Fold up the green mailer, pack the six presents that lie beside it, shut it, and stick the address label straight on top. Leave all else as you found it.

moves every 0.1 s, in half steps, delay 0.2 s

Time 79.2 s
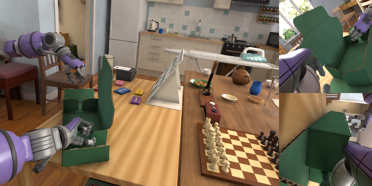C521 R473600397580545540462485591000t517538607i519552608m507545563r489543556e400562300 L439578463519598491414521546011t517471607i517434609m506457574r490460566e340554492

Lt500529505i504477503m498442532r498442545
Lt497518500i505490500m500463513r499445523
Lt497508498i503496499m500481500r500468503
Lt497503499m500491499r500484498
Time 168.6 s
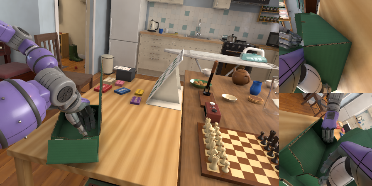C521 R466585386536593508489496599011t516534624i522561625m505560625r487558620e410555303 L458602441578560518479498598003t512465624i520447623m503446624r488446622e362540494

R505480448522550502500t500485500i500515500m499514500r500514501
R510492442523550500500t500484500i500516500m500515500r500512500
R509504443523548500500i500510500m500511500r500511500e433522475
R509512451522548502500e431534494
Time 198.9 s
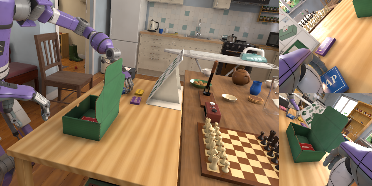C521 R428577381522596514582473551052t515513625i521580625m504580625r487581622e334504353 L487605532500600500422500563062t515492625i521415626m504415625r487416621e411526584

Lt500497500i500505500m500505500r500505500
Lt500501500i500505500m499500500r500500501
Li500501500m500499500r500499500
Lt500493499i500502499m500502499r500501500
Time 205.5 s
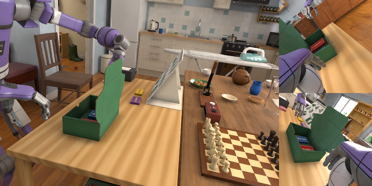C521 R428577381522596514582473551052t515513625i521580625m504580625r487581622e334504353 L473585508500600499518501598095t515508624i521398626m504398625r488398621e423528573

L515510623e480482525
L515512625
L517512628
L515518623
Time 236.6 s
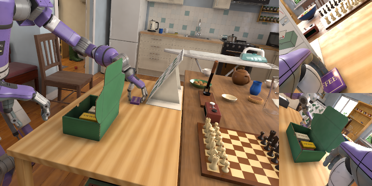C521 R428577381522596514582473551052t515513625i521580625m504580625r487581622e334504353 L508606501500600500401500515047t515486625i521424626m504424626r488424622e424552551

Lt500481497i500509499m500504499r500503499
Lm500504499
L500496500t500481497i499511499m500506499r500503499
L500488500i499511498
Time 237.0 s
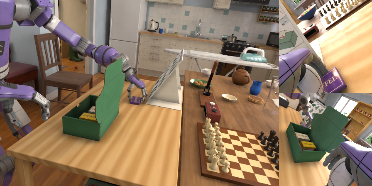C521 R428577381522596514582473551052t515513625i521580625m504580625r487581622e334504353 L508606501500600500401500515045t516485624i521424625m504424625r487425622e424552551

L500472500
L500452500i500510498r500502500
L500452500
L500476500
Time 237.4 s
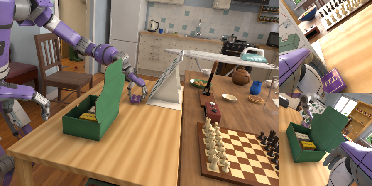C521 R428577381522596514582473551052t515513625i521580625m504580625r487581622e334504353 L508602501500600500401500515045t516485625i521425626m504425626r487425621e424551552

hold
hold
hold
L475468488500522500500e498482528
L447440478500544500500
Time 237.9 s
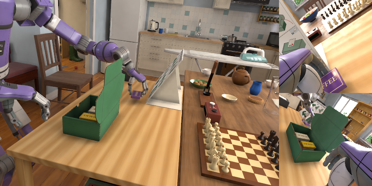C521 R428577381522596514582473551052t515513625i521580625m504580625r487581622e334504353 L508597502500600500401500515045t516485625i521425626m504425626r487425622e425549553

L424440473500554500500
L408458463500556500500
L399468457500556500500
L397472451500556502500
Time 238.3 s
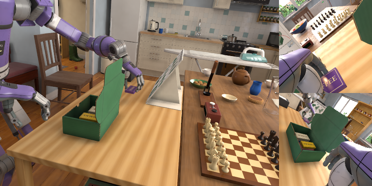C521 R428577381522596514582473551052t515513625i521580625m504580625r487581622e334504353 L499588498501600500408501539045t516485625i521425626m504425626r487425622e423545561

L408474441500556502500
L419478430500556502500
L442484408500556502500
L466492391500556502500
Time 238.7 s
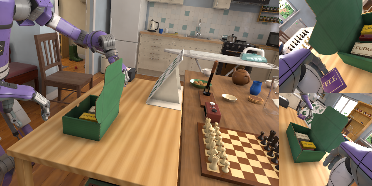C521 R428577381522596514582473551052t515513625i521580625m504580625r487581622e334504353 L478582487501600500431501572045t516485625i521425626m504425626r487425622e420543567

L478500388500554502500
L479508392500556500500t499481496
L484524411498554500500
L489542433498552500500
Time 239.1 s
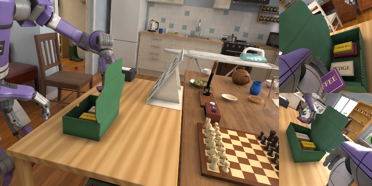C521 R428577381522596514582474551052t515513625i521580625m504580625r487581622e334504353 L469580466500600500465500594045t516485625i521425626m504425626r487425622e427545553

L491556457500546500500
L496560476500540500500
L497552490498530500500
L498534496498518498500t500486498i500507499m500504499
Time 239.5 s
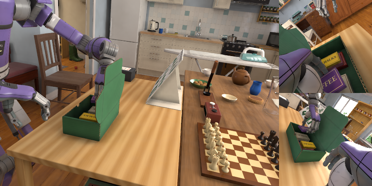C521 R428577381522596514582474551052t515513625i521580625m504580625r487581622e334504353 L467589451500600500503500600045t515485624i521425625m504425626r487425622e432547537

L500516500500508498500t500495500i500503500m500501500r500501500
Lt500501500i500499500m500499500r500499500
Lt500501500i500499500m500499500r500498500
L500500500t500501500i500498500m500498500r500498500
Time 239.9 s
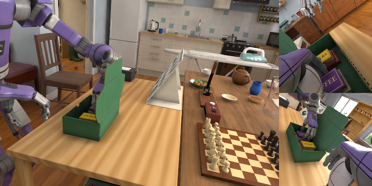C521 R428577381522596514582473551052t515513625i521580625m504580625r487581622e334504353 L466597449500600499519501598046t515485624i521425626m504424626r487425622e431549532

Lt500502500i500498500m500497500r500497500
Lt500505500i500494500m500494500r500493500
Lt500506500i500492500m500492500r500492500
Lt500503500
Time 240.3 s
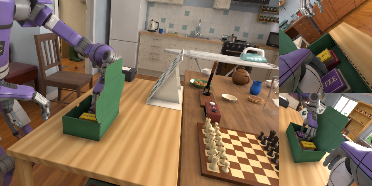C521 R428577381522596514582473551052t515513625i521580625m504580625r487581622e334504353 L466597449500600499519501598051t515488624i521422626m504422626r487422622e431549532

hold
hold
hold
R520484531505502490500 L503450508481492511500m500501500e500492530
R542472561511504483500t500503500i500498500m500498500r500497500e518510499 L505402516462486521500t500503500i500497500m500498500r500497500e502492530
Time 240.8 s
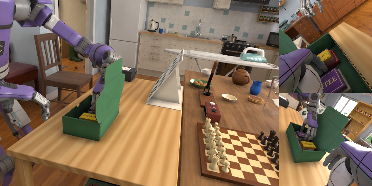C521 R428577381522596514582473551052t515513625i521580625m504580625r487581622e334504353 L466597449500600499519501598063t515492624i521415626m504414626r487414622e431549532

R551486578511504481500t500505500m500499500 L506394528456484525500t500506500i500494500m500494500r500493500e488498557
R549514576509504483500t500502500m500498500r500498500 L504414532458486523500e484504559
R549524576509502483500t500505499i500497500m500498500 L505426536462486521500
R549520576509504483500t500499500i500499500m500499500 L509432545462486521500
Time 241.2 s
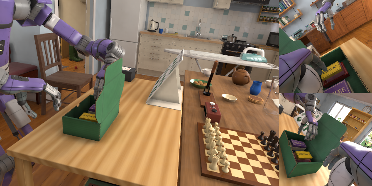C521 R435573392532593519580463547048t515516625i521579625m504579625r488579622e338506353 L467581452490597478510523597068t515495624i521411626m504412626r487411622e430548540

R549518576509504481500 L510442551464486522500
R556514586512504479500 L520444560460486523500
R562516595514506479500t500499500 L532444564454484525500
R564528595512506477500 L548450562452482527500
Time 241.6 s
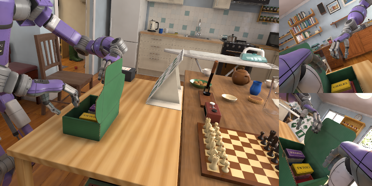C521 R446578408543587524575450543045t515517625i521577625m504578625r488578622e348518354 L468566460480585452495548587074t515498624i521409626m504408626r487407622e425550551

R558546588512504477500 L561456548452482529500
R538542557509504483500 L565462517452484529500
L561466482452482527500
R504504502 L551492463452482527500
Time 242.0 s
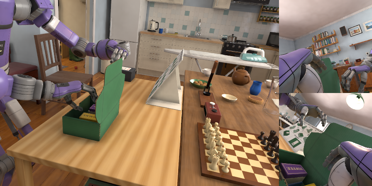C521 R460583428557577530568436536046t515516625i521577625m504578625r488578622e357542364 L477554471474559424474572565074t515498624i521409626m504408626r487407622e420554553

L537534462454482525500
L522544475467486520500
L509524489
hold
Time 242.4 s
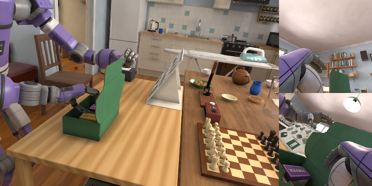C521 R462586431560574531566433534046t515516625i521577625m504578625r488578622e356549369 L488551465477524406453582533074t515498624i521409626m504408626r487407622e420560538

L500500498500500500500
hold
hold
Re494510506
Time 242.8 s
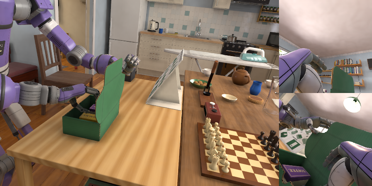C521 R462586431560574531566433534046t515516625i521577625m504578625r488578622e356549369 L489554464479517404449582526074t515498624i521409626m504408626r487407622e419562535

hold
Re491516509
hold
Re491514507
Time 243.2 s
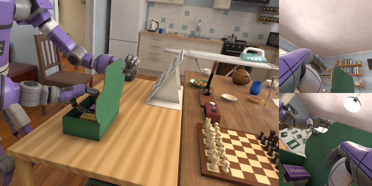C521 R462586431560574531566433534046t515516625i521577625m504578625r488578622e356550369 L489554464479517404449582526074t515498624i521409626m504408626r487407622e419562534

hold
Re491512509
hold
Re493512508
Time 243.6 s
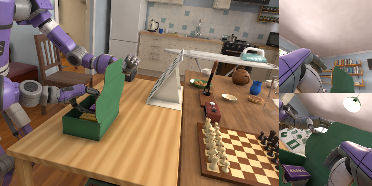C521 R462586431560574531566433534046t515516625i521577625m504578625r488578622e354553371 L489554464479517404449582526074t515498624i521409626m504408626r487407622e419562534

hold
Re491514509
hold
Re491516511
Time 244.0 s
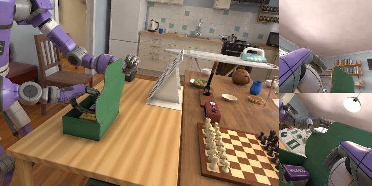C521 R462586431560574531566433534046t515516625i521577625m504578625r488578622e353555372 L489554464479517404449582526074t515498624i521409626m504408626r487407622e419562534

hold
Re489520517
Re486526523
Re484530529
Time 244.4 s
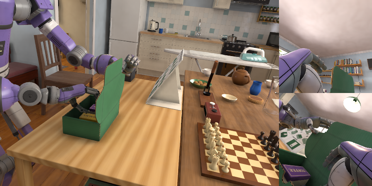C521 R462586431560574531566433533046t515516625i521577625m504578625r488578622e352558374 L489554464479517404449582526074t515498624i521409626m504408626r487407622e419562534

Re483536537
Re485534537
hold
hold
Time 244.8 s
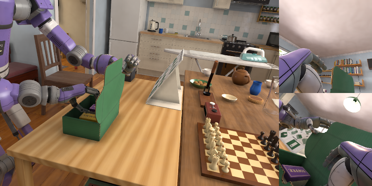C521 R462586431560574531566432533046t515516625i521577625m504578625r488578622e349564380 L489554464479517404449582526074t515498624i521409626m504408626r487407622e419562534

hold
R502514502 L495500482500498502500e498502500
R504524502500498500500 L493500461t500498500i500501500m500502500r500502500e495506492
R504526500 L491502455498500494500t500496500m500501499
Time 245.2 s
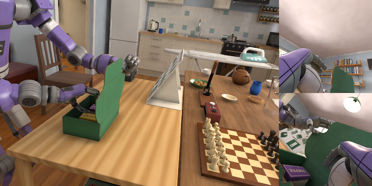C521 R462586431560574531566433534046t515516625i521577625m504578625r488578622e348566383 L489554464479517404449582526074t515498624i521409626m504408626r487407622e419562534

R502520498 L493500459495502482500t501490500i500504500m500503499r500505500
L498498478492506465500t500497500m500504500
Rt499494500 L499500492491508453500t500498500i500504500m500505500r500504500
Rt499492501 L496500500491502453500t500498500i500500499m500501500
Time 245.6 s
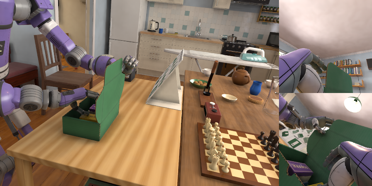C521 R462590431560574532565432534041t516521624i521577625m504578625r488578622e350564381 L488554456480517404453585525068t515493624i521410626m504410625r487410622e420562530

Rt498490501 L490500501493494455500t500490500i500504500m500501500
Rt498489501 L486498503493492459500t499499500i500501500m500501500
Rt498488501 L486498503495492462500t498493500i500505501m500504500r500503500
Rt498487501 L486500501495490460500t498485499i500509500m500506500
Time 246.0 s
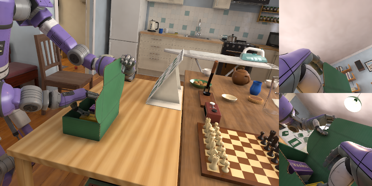C521 R462590431560574532565432534040t516522624i521577625m504578625r488578622e350564380 L487554455485517403484597520062t517490625i520413625m504414625r487414622e424558524

Rt498486501 L486504501497490460500t497476496i501513499m500507499
Rt498485501 L486504499499490458500t496477496i501514499m500506499
Rt499484501 L488508499499490458500i501513499m500507499r500504500e497502510
Rt499484501 L488510497501492458500t494497500i501508500m500503500
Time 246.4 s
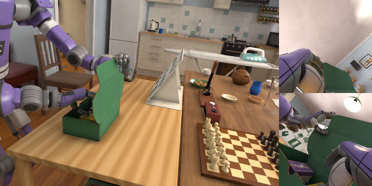C521 R463590431560573532565432534041t515521624i521577625m504578625r488578622e350564380 L484554455496516401510598516047t522481624i519418625m504420625r487417622e422560524

Rt499483501 L488512497503492456500t494505501i501504500m500500501
Rt499483500 L488514495503490456500t494509502i501501500m500498501
Rt500482500 L488514493505490454500t494510501i501500500m500498500
Rt500481500 L490518493508490448500t495511502i501499500m500499500
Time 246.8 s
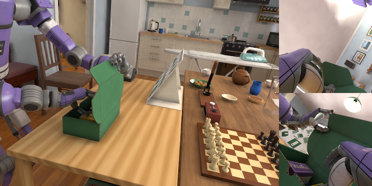C521 R463589431560573532565432534043t514520624i521577625m504578625r488578622e350564380 L481555456508516402538591518029t521469622i519425625m504425625r487420622e422561526

L492522493510490447500t495512502r500502500
Rt500480500 L496532494506494472500t495515502i501497500m500498500r500501500
L498538494502496500500t494514502i501498501m500499500r500501500
Rt500479500 L502540496499498512500t494515502i502499501
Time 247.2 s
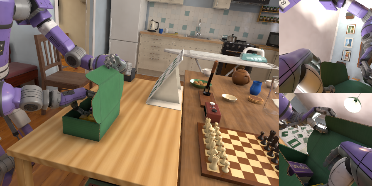C521 R463589431560573532565432534043t515519624i521577625m504578625r488578622e350564380 L479557455521515403566571525032t520471622i519424625m504423625r487421622e420563528

L502532496499498510500t494516501i502500500m500499500r500499500
Rt500478499 L500510496499498514500t494518500i503500500m500498500r500498500
Rt500478499 L498490498499496520500t494516500i503502500
Rt500478499 L500480506496496526500t495515499i503501500m500498500r500497500
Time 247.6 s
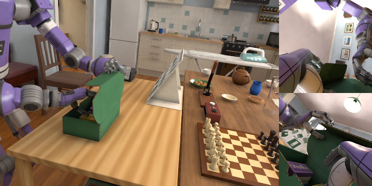C521 R463589431560573532565432534044t515519624i521577625m504578625r488578622e350564380 L479563455522514403563573525044t517479624i519419625m504422625r487421622e418564527

R496514502t500478499 L503480514494498532500
L505480518493498536500e487510519
L506480523493500536500t500494501i499505500m500502500r500504500
L515480545493504542500t502480500i499510499m500505499r500506500
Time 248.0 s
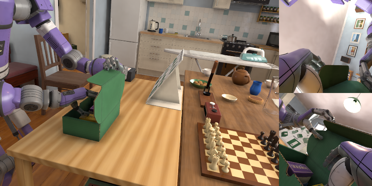C521 R463589431560573532565432534045t515517624i521577625m504578625r488578622e350564380 L479560456521515403549584524062t514495624i522417625m504419625r487418622e414567528

Rt500481499 L525482568495504548500t504472498i499513499m500507499
L527492572509494547500
Rt500482500 L524504562523482544500t500506501i500496501m500498501r500499500
Rt500483500 L525524550531478542500t499513502e472496578
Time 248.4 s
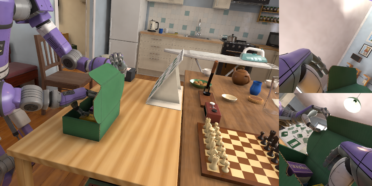C521 R463589431560573532565432534046t516517623i521577625m504578625r488578622e350563380 L481556465515517403522596520038t515479624i521426625m504424624r487423622e413567534

Rt500484500 L533540542533476540500e485486573
Rt500485499 L545544537533474540500e500474562
Rt500485499 L550542530531474540500t500501500
Rt500486499 L535554520533474542500
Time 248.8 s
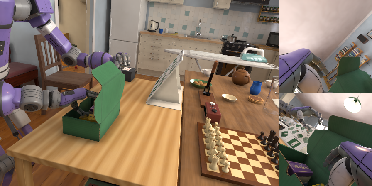C521 R463589431560573532565432534045t515517623i521577625m504578625r488578622e350564380 L488561477520542411487591540045t515483624i521423626m504422625r487422622e408566550

Rt501487500 L511568509533476540500
Rt501488500 L495556490531478538500
L486538473530478536500
L486520475520484525500
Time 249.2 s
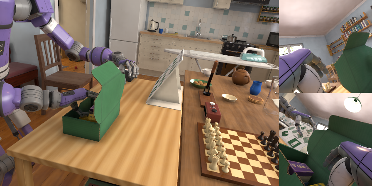C521 R463590431560573532565432534045t515517621i521577625m504578625r488578622e350564380 L494574483518567428453570554047t515484624i521423626m504422625r487422622e409559560

L493508489509492511500
hold
Le504494502
Rt500489501
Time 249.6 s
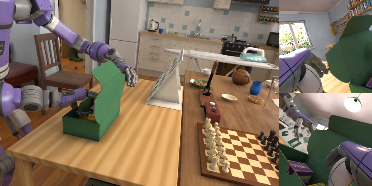C521 R463590431560573532565432534045t516517621i521577625m504578625r488578622e350564380 L492579479512580441435551556047t515484624i521423626m504422625r487422622e413551567

hold
hold
hold
hold
Rt501489501
